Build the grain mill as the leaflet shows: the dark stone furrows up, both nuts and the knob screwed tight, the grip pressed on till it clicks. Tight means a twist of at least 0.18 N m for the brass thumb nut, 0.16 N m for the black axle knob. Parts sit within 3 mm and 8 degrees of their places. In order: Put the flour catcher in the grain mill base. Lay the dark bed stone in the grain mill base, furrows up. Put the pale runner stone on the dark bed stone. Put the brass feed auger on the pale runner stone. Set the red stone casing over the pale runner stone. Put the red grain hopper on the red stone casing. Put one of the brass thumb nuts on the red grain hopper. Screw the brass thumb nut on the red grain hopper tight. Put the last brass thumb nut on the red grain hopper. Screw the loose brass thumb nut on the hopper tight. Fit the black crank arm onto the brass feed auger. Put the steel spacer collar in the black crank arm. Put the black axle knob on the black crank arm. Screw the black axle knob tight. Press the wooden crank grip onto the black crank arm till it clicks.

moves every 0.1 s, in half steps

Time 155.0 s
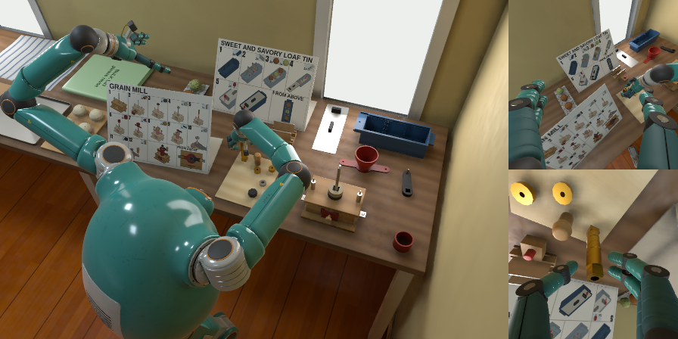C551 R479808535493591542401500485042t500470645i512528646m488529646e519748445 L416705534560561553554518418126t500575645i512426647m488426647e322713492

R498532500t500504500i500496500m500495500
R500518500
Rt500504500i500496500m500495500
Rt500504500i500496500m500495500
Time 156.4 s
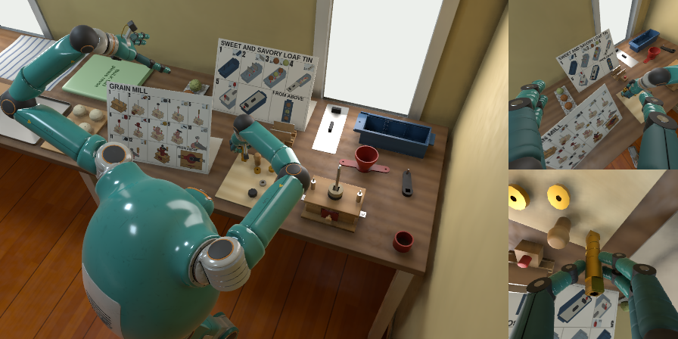C551 R479811535493591542401500485017t500481646i512515647m488515647e519751446 L416705534560561552554518418126t500575645i512426647m488426647e322713492

R500492500t500510497i500496498m500492498
R500478500t500509497
R500460500t500509497i500494498
R500448500t500509496i500493497m500492497
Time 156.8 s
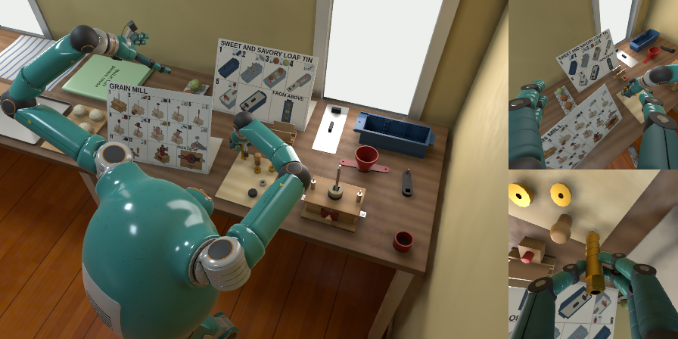C551 R479809535493591542401500485014t500483645i512515646m488514647e519748445 L416705534560561552554518418126t500575645i512426647m488426647e322713492

R500456500t500510496i500492497m500491497
R500478500t500511495m500490496
Rt500512496i500491497
hold
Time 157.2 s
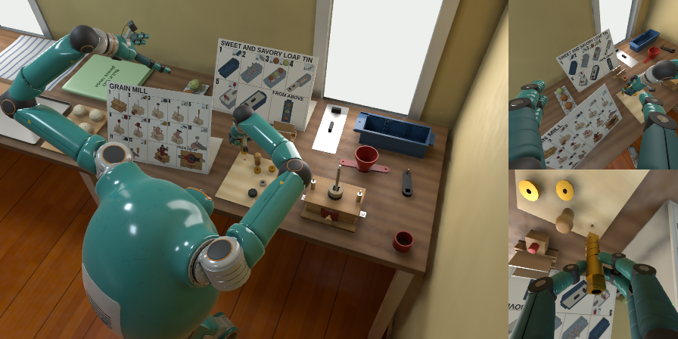C551 R479802535493591542401500485013t500484645i512514646m488513647e519745445 L416705534560561553554518418126t500575645i512426647m488426647e322713492

hold
R501458488
R507420475
R522410460500502500500
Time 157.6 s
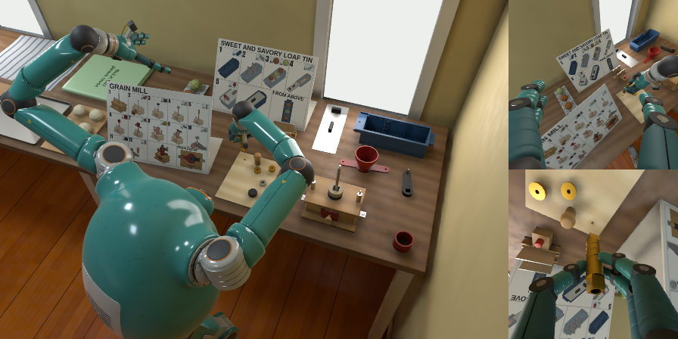C551 R479796533493591542401500485012t500484645i512514646m488513647e522740444 L416705535560561552554518418126t500575645i512426647m488426647e322713492

R535426449
R548434443e550458449
R555440439498500502500
R559448438498502502500
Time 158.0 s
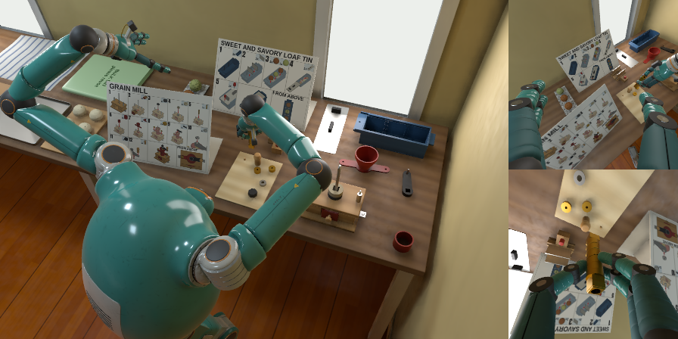C551 R489778520493591542401499486012t500484645i512514646m488513647e532731433 L416705534560561553554518418126t500575645i512426647m488426647e321713491

R561456436
R565454438
R567454439
R568456441498502502500
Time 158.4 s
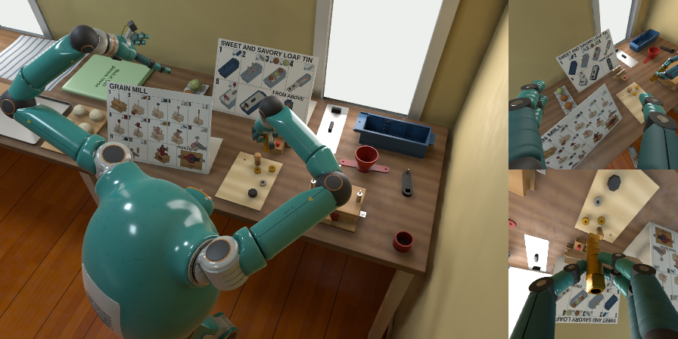C551 R503768506493591542401499486012t500484645i512514646m488513647e543728418 L416705534560561552554518418126t500575645i512426647m488426647e322713492

R570458443
R572458445
R574458447
R576458450498502500500
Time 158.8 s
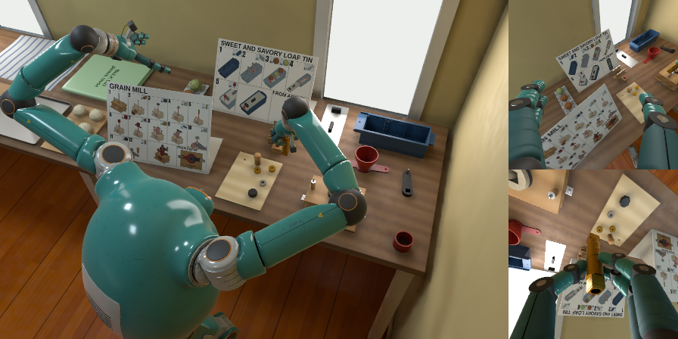C551 R518759494493591541401498487012t500484645i512514646m488513647e549725403 L416705534560561552554518418126t500575645i512426647m488426647e321713492

R577460452
R583466456498502502500
R587472461
R592480465
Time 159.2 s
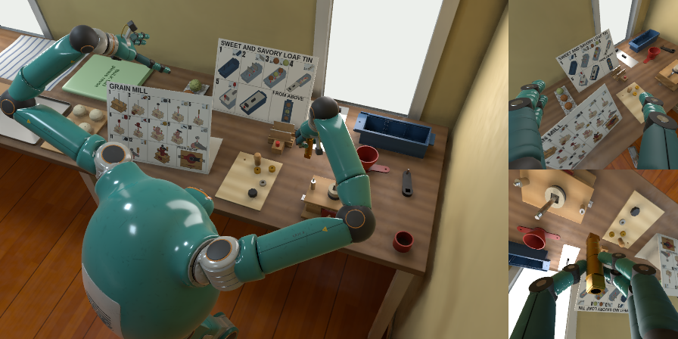C551 R536752484493591540401497489012t500484645i512514646m488513647e551724391 L416705534560561552554518418126t500575645i512426647m488426647e321713492

R594486470500502500500
R595494476
R590502481500502500500
R555504490
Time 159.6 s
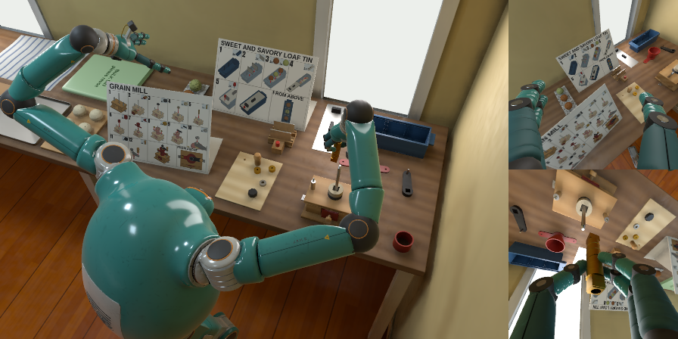C551 R557751479493591540401497490012t500484645i512514646m488513647e552725387 L416705534560561552554518418126t500575645i512426647m488426647e322713492

R518500498
R500498500
hold
R500500500498500500500
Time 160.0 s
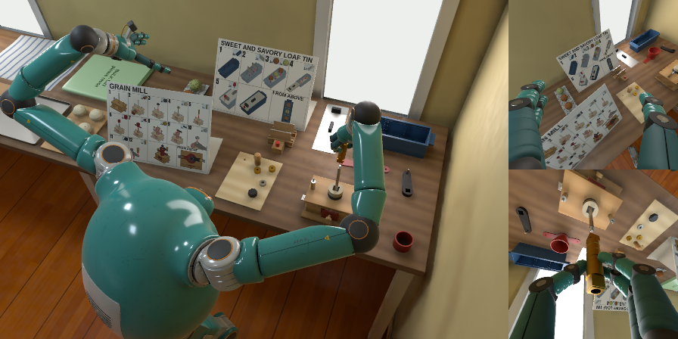C551 R559751478493591540401497490012t500484645i512514646m488513647e552726386 L416705534560561553554518418126t500575645i512426647m488426647e322713492

R500510504490498499500
R497520506486496497500
R495514506490496497500
hold
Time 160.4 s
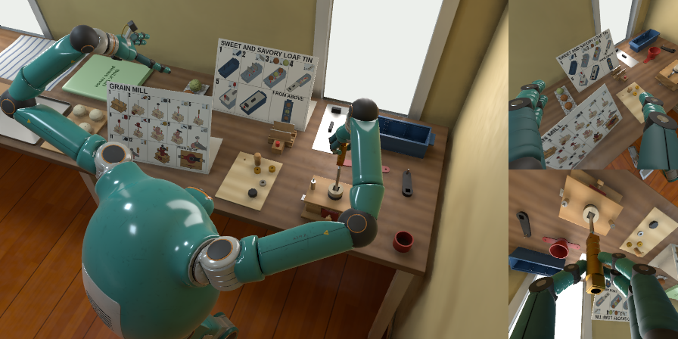C551 R559754479494594533401498488012t500484645i512514646m488513647e552726390 L416705535560561552554518418126t500575645i512426647m488426647e322713492

hold
hold
R500506500498500500500
R500510500
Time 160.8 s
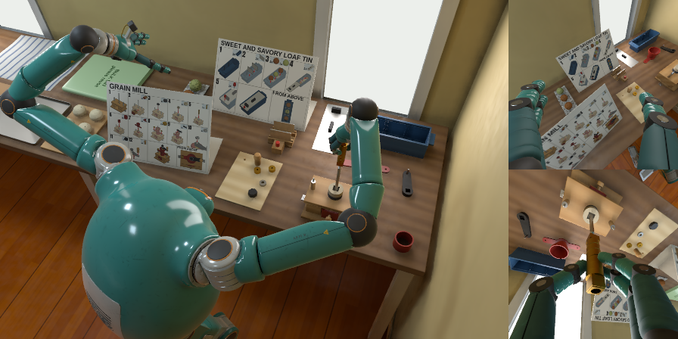C551 R559754479494594533401498488012t500484645i512514646m488513647e552726391 L416705534560561552554519418126t500575645i512426647m488426647e322713492

R500512500
R500510500
R500506500
hold
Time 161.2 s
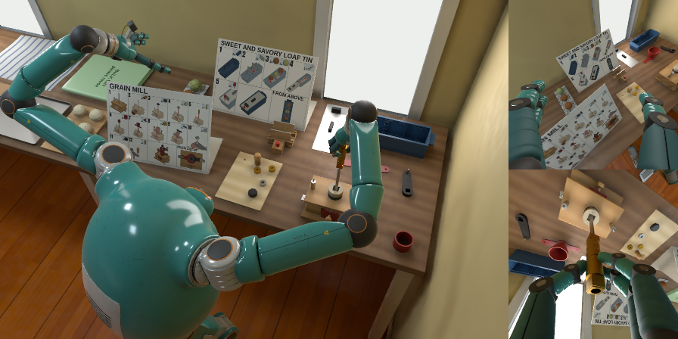C551 R559757479494594532401498488012t500484645i512514646m488513647e552727391 L416705534560561552554518418126t500575645i512426647m488426647e322713492

hold
R498506498
R498514498
R500518500e502500496
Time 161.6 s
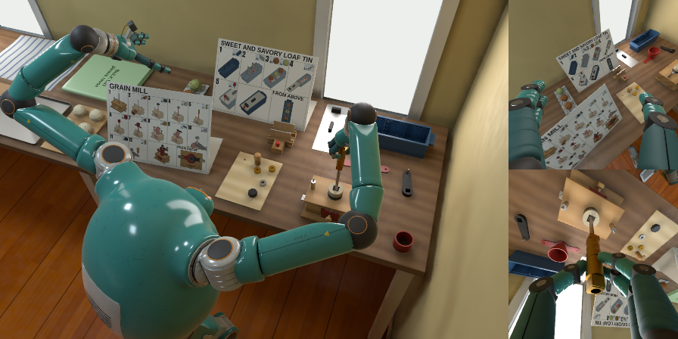C551 R559759479494594532401498488012t500484645i512514646m488513647e552727390 L416705534560561552554518418126t500575645i512426647m488426647e322713492

R500522500
R500540500
R500556500
R498570500
